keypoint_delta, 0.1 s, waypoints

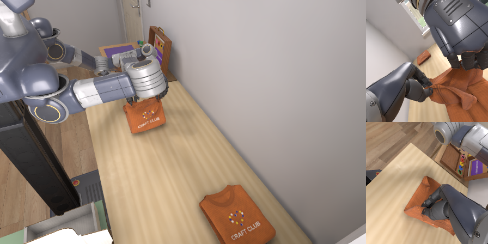R -238 646 839, 11 95 -28, -35 31 89, 0, tips 14 38 126, 22 51 126, 4 54 126, -13 48 122, -28 49 110. L -106 646 891, 11 95 -28, -35 31 88, 1, tips 15 -33 124, 21 -49 125, 4 -49 126, -13 -47 122, -28 -49 109. Base. Camera 828, 2 68 74, 100 -4 0

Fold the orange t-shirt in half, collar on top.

R453573609515482467515488464t502521493i499491497m500495498r500500500l500500500 L453574611516486461512484471t501485496i499510496m501505497r500499500l500500500
